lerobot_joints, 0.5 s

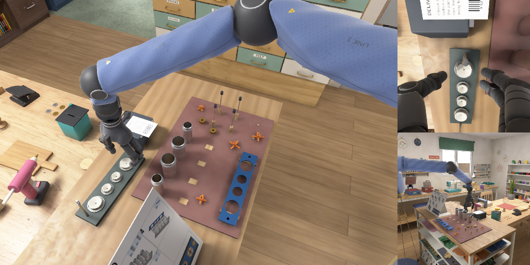R joints 89 10 -118 62 -64 11 -51, 935 -43 84, 1 0 -100, -96 -27 -1, 73, tips 0 -49 177, 15 47 178, -15 47 178. Torso joints 917. Base. Camera 366 212 909, 41 -49 -77, -75 -66 2
{"j1.pos": 88.5, "j2.pos": 10.1, "j3.pos": -117.9, "j4.pos": 61.8, "j5.pos": -63.5, "j6.pos": 10.9, "j7.pos": -50.9, "grip.pos": 48, "thumb_x.pos": 0.0, "thumb_y.pos": -48.6, "thumb_z.pos": 176.8, "index_x.pos": 15.2, "index_y.pos": 47.2, "index_z.pos": 178.0, "middle_x.pos": -15.2, "middle_y.pos": 47.0, "middle_z.pos": 177.8, "t1.pos": 916.6, "forward.pos": 0.0, "left.pos": 0.0, "turn_left.pos": 0.0}

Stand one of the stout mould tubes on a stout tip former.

{"j1.pos": 97.0, "j2.pos": 17.9, "j3.pos": -114.9, "j4.pos": 78.0, "j5.pos": -68.7, "j6.pos": 10.7, "j7.pos": -44.8, "grip.pos": 49, "thumb_x.pos": 0.0, "thumb_y.pos": -49.5, "thumb_z.pos": 176.8, "index_x.pos": 15.2, "index_y.pos": 48.3, "index_z.pos": 178.0, "middle_x.pos": -15.2, "middle_y.pos": 48.1, "middle_z.pos": 177.8, "t1.pos": 915.0, "forward.pos": 0.0, "left.pos": 0.0, "turn_left.pos": 0.0}
